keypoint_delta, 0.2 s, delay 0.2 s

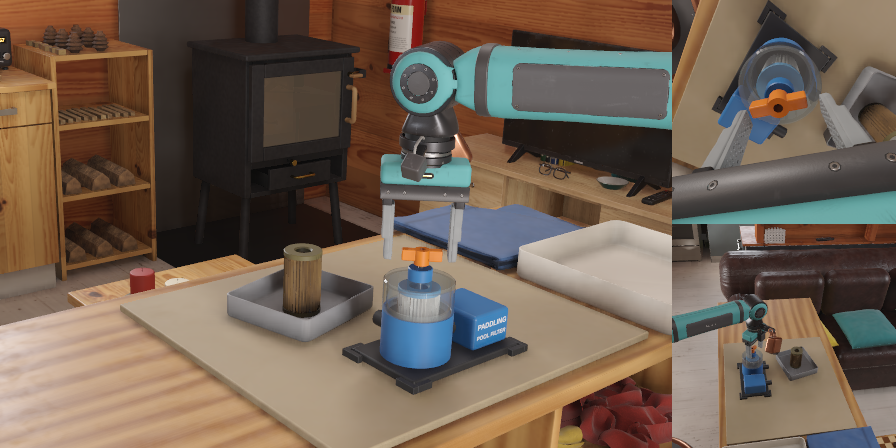R 125 419 1179, 0 100 0, -100 0 4, 72. Camera 584, 1 31 95, 100 -4 0

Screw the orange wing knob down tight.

R466501518499499500499499500
